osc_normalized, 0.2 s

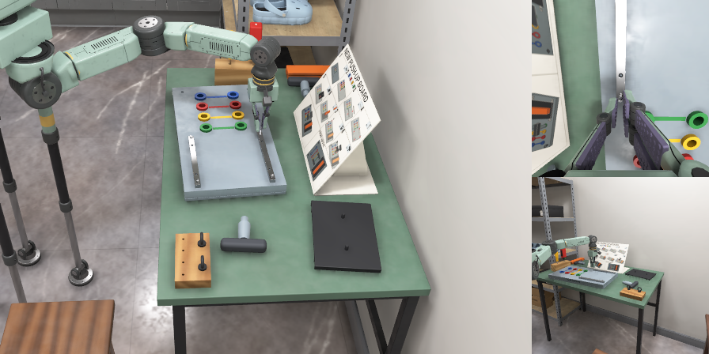R 766 337 91, 0 0 -100, -83 -56 0, 8. Base. Camera 1365 -1124 1197, -28 71 -64, 91 41 6

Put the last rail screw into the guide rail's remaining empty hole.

[-0.001, -0.002, -0.010, 0.000, 0.000, 0.000, 0.89, 0.000, 0.000, 0.000]
